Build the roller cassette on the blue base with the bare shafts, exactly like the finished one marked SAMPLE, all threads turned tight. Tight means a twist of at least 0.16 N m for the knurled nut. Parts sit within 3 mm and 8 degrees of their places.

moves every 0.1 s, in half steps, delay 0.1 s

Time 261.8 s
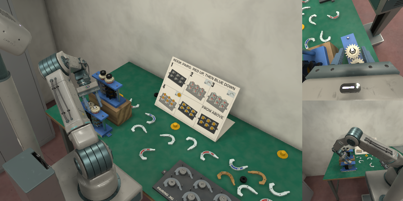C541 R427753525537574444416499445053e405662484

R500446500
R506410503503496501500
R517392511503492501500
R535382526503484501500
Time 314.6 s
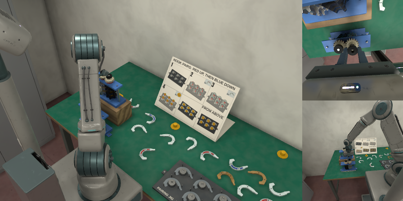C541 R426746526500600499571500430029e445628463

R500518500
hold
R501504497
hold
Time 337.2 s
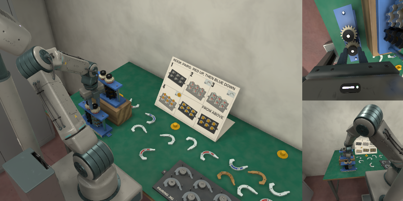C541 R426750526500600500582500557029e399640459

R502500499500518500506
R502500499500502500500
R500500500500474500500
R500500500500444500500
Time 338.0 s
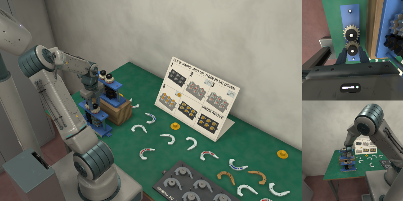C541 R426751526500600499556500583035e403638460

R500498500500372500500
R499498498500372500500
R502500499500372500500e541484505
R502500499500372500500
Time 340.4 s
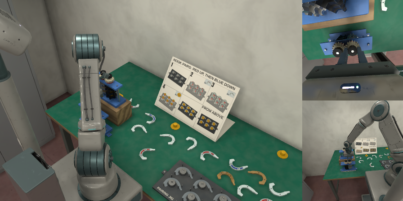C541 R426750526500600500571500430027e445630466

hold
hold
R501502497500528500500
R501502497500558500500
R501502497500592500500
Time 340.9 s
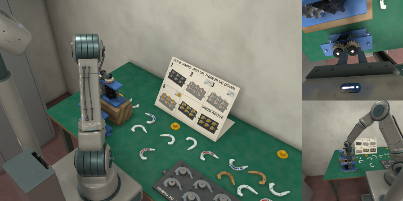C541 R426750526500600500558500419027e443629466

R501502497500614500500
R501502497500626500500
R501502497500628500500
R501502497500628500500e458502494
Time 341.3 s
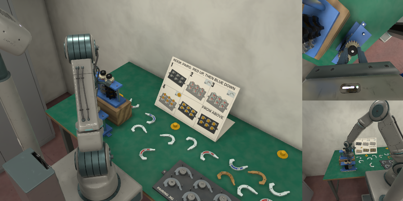C541 R426750526500600500493500400027e439629465

R501502497500630500500
R501502497498630501500
R501502497498630501500
R502502499500630500500
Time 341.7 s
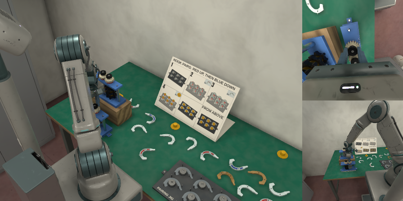C541 R426750526500600500419500441027e431629464

R502502499500630500500e456508494
R502502499500628500500
R502502499500628500500
R502502499500628500500
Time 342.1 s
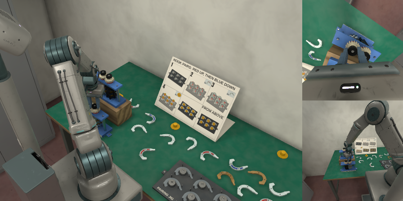C541 R426750526500600500403500524027e423631462

R502502499500628500500e454514495
R502502499500630500500
R502502499500630500500
R502502499500628500500
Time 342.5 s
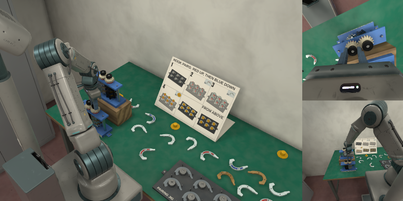C541 R426750526500600500457500590027e415633461

R504502498500626500500e450522496
R504502498500616500500
R504502498500602500500
R504502498500572500500
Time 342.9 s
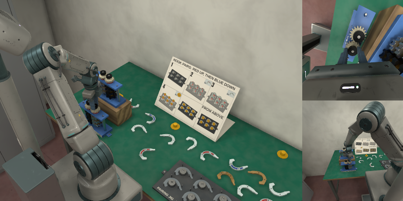C541 R426750526500600500536500593027e406636460

R504502498500544500510
R504502498500520500507
R500500500500504500500
R498500501500474500500
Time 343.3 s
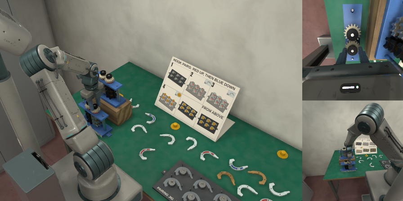C541 R427751526500600500560500580034e403638460

R500498500500444500500
R502498499500410500500
R500498500500386500500e539482504
R500500500500372500500
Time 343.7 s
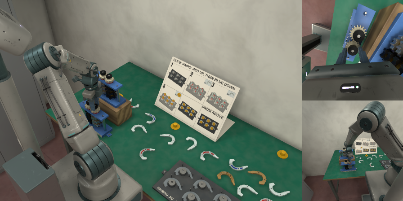C541 R427751526500600500520500598034e407636460

R500500500500372500500
R502500499500382500500
R500498500500398500500
R500500500500428500500
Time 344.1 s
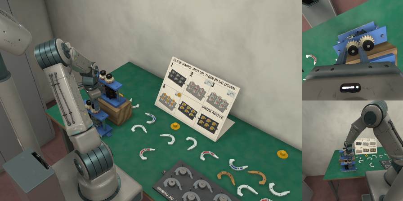C541 R427751526501600500434501575034e417632462

R500500500500458500489
R500500500500482500500
hold
hold
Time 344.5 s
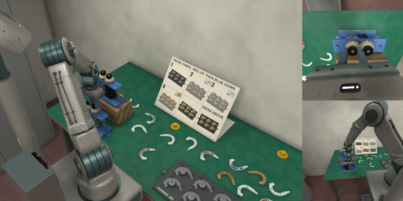C541 R426751526501600500420501560028e419632462

R501500497498502501495
hold
R501500497500500500500
hold
hold
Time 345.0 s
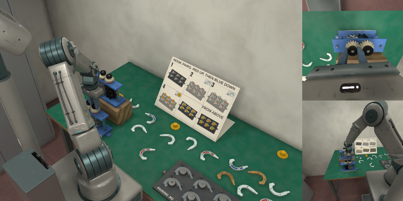C541 R426751526500600500420500560027e419632462

R501500497500522500500e486504499
R501500497500546500500
R501500497500574500500
R501500497500590500500
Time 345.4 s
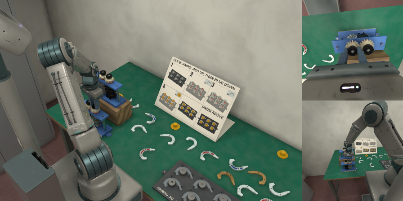C541 R426751526500600500433500575027e416633462

R501500497500600500500
R501500497500600500500
R502500499500594500500e461516496
R502500499500584500500
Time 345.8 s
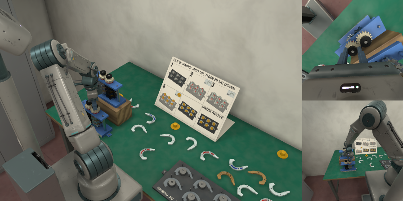C541 R426751526500600500484500599029e411634461

R502500499500560500494
R501500497500536500492
R502500499500516500500
R499500498500506500504
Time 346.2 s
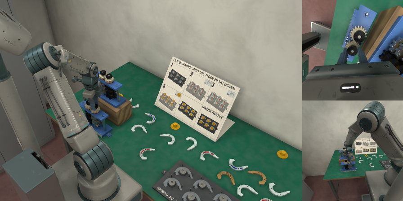C541 R427751526500600500528500596029e406636460

hold
hold
hold
hold
R500500500500500500510
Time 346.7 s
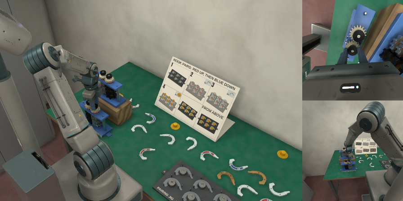C541 R427751526500600500529500596028e406637460

R500500500500500500506
hold
hold
hold
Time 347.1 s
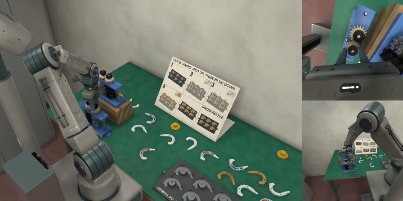C541 R426751526500600500529500596034e406637460

hold
R500476500
R498452496
R487430484
R475426471500500500540
R464428458500500500540
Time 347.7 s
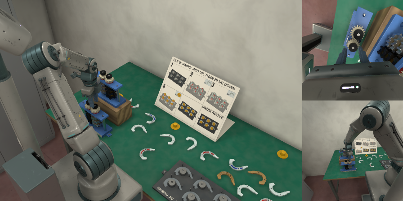C541 R426743525500600500529500596034e407633456

R458438452498500501540
R464454458498500501536e508474443
R475468471
R488484486
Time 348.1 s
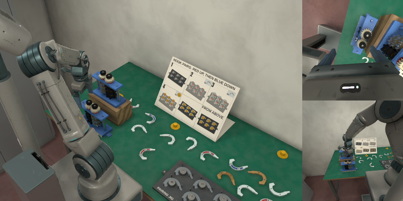C541 R418730517500600500529500596110e410625442

hold
R499500498
hold
hold
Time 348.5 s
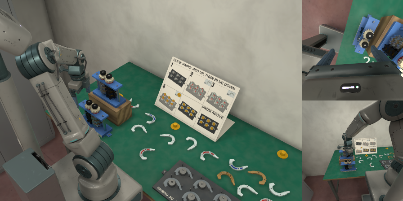C541 R416728515500600499529501596110e410624440

hold
hold
hold
hold
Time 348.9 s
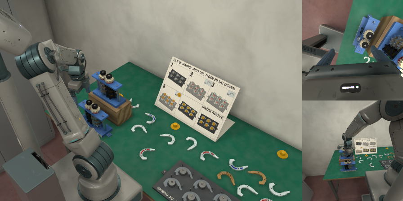C541 R416728515500600499529501596110e410624440

hold
hold
hold
hold
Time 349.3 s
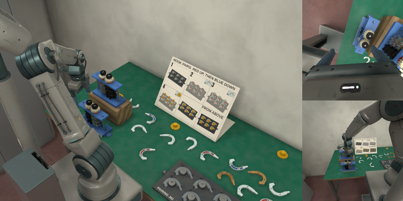C541 R416728515500600499529501596110e410624440

done
